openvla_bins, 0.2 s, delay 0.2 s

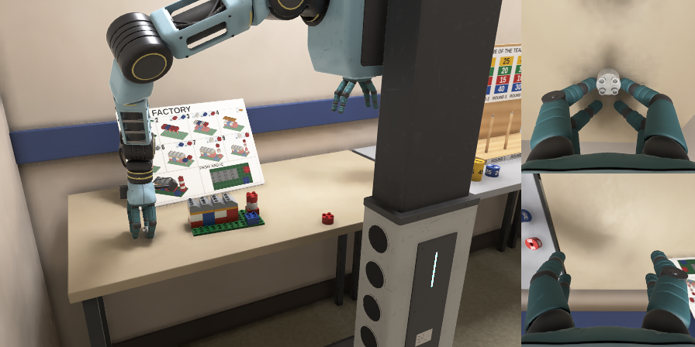R 297 -212 1282, 2 94 35, -91 16 -39, 112, tips 19 -66 131, 19 66 131, -19 66 131, -19 -66 131. L -301 143 1033, -7 95 32, 43 31 -85, 28, tips 18 22 131, 19 -22 131, -19 -16 130, -19 17 130. Base. Camera 510, -2 -94 -35

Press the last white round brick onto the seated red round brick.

128 128 128 128 128 128 255 128 128 128 128 128 128 128 128 128 128 128 128 128 119 124 128 128 128 29 128 128 128 128 128 128 128 128 128 128 128 128 128 128 128
